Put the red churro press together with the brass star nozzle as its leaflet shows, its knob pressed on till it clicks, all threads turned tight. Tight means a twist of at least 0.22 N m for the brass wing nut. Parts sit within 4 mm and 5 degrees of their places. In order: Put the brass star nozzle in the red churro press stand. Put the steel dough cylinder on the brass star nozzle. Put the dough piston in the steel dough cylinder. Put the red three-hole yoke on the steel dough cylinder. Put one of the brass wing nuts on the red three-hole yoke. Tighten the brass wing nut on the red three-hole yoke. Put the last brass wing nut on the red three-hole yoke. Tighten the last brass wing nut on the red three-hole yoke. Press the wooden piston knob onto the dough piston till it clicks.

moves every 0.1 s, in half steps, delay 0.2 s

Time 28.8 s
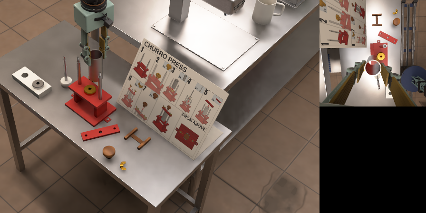C548 R463817588499600501423500436056e367667567

R491508483
hold
hold
hold
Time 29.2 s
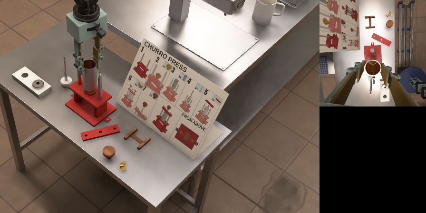C548 R459819579500600501423500437056e366664562

R498510502
R498522502
R498530502500498500500
R498526500
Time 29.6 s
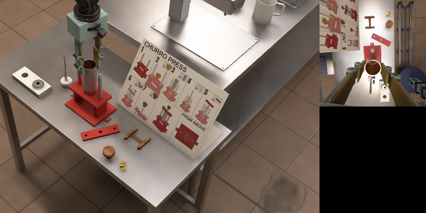C548 R459819579499600500423499437056e366665562

R500516500
hold
hold
R500500500500500500514
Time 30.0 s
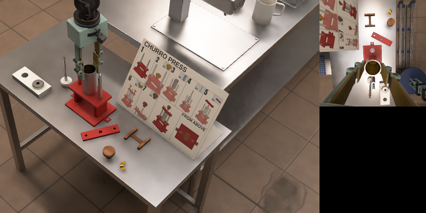C548 R459825579499600500423499436056e369667563

hold
hold
hold
hold
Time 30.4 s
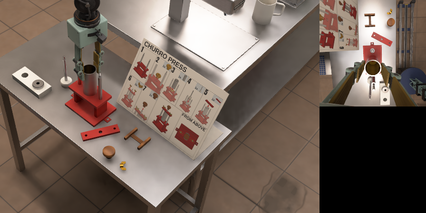C548 R459825579499600500423499436065e369667563

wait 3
R500472500
R500446500
R498432498
R496448501500500500496
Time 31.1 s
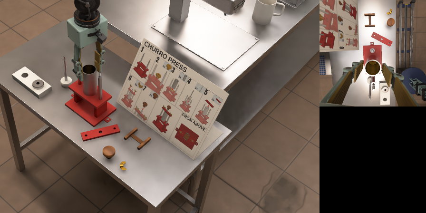C548 R459824579499600500423499436070e368667563

R482474515
R464492533500500500487
R446508556
R436508572500500500487
